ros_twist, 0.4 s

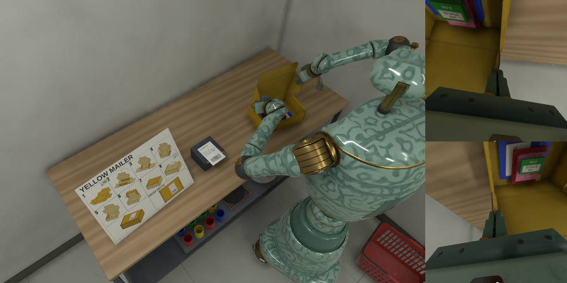R 553 -149 997, 46 4 -89, -11 99 -2, 2. L 546 90 965, 81 -13 -57, 17 99 1, 2. Base. Camera -287 770 2057, 53 -28 -80, -45 -89 1

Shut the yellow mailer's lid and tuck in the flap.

right_twist: {linear: {x: 0.028, y: 0.014, z: -0.032}, angular: {x: 0.07, y: -0.41, z: -0.39}}
right_gripper: {position: 0.003}
left_twist: {linear: {x: 0.042, y: -0.022, z: -0.032}, angular: {x: -0.11, y: -0.40, z: 0.40}}
left_gripper: {position: 0.003}
cmd_vel: {linear: {x: 0.000, y: 0.000}, angular: {z: 0.000}}
